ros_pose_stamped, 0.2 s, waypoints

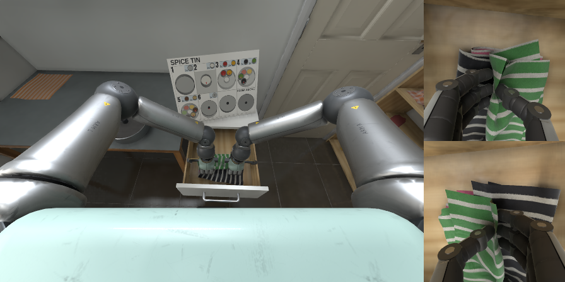R 410 -119 634, 8 0 -100, -100 3 -8, 0, tips 0 -8 144, 23 12 146, 0 9 146, -23 11 146. L 412 24 634, 6 0 -100, 100 -3 6, 0, tips 0 10 145, 23 -11 146, 0 -8 145, -23 -11 147. Base. Head 0 58. Camera 124 -1 1375, 53 0 -85, 0 -100 0
right_pose: {position: {x: 0.4095, y: -0.1187, z: 0.6336}, orientation: {x: -0.696, y: 0.717, z: -0.029, w: 0.030}}
right_gripper: {position: 0.0000}
right_thumb: {thumb_x: 0.0000, thumb_y: -0.0081, thumb_z: 0.1438}
right_index: {index_x: 0.0230, index_y: 0.0116, index_z: 0.1464}
right_middle: {middle_x: 0.0000, middle_y: 0.0094, middle_z: 0.1456}
right_ring: {ring_x: -0.0230, ring_y: 0.0110, ring_z: 0.1464}
left_pose: {position: {x: 0.4120, y: 0.0236, z: 0.6335}, orientation: {x: 0.718, y: 0.696, z: 0.022, w: 0.021}}
left_gripper: {position: 0.0000}
left_thumb: {thumb_x: 0.0000, thumb_y: 0.0096, thumb_z: 0.1448}
left_index: {index_x: 0.0230, index_y: -0.0112, index_z: 0.1463}
left_middle: {middle_x: 0.0000, middle_y: -0.0080, middle_z: 0.1450}
left_ring: {ring_x: -0.0230, ring_y: -0.0114, ring_z: 0.1465}
base: {forward: 0.0000, left: 0.0000, turn_left: 0.000}
head: {pan: 0.000, tilt: 1.012}

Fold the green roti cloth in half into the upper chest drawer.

right_pose: {position: {x: 0.4095, y: -0.1187, z: 0.6337}, orientation: {x: -0.696, y: 0.717, z: -0.030, w: 0.030}}
right_gripper: {position: 0.0134}
right_thumb: {thumb_x: 0.0000, thumb_y: -0.0196, thumb_z: 0.1448}
right_index: {index_x: 0.0230, index_y: 0.0156, index_z: 0.1464}
right_middle: {middle_x: 0.0000, middle_y: 0.0169, middle_z: 0.1466}
right_ring: {ring_x: -0.0230, ring_y: 0.0155, ring_z: 0.1464}
left_pose: {position: {x: 0.4113, y: 0.0239, z: 0.6337}, orientation: {x: 0.718, y: 0.696, z: 0.022, w: 0.021}}
left_gripper: {position: 0.0118}
left_thumb: {thumb_x: 0.0000, thumb_y: 0.0181, thumb_z: 0.1448}
left_index: {index_x: 0.0230, index_y: -0.0152, index_z: 0.1463}
left_middle: {middle_x: 0.0000, middle_y: -0.0165, middle_z: 0.1470}
left_ring: {ring_x: -0.0230, ring_y: -0.0154, ring_z: 0.1465}
head: {pan: 0.002, tilt: 1.012}
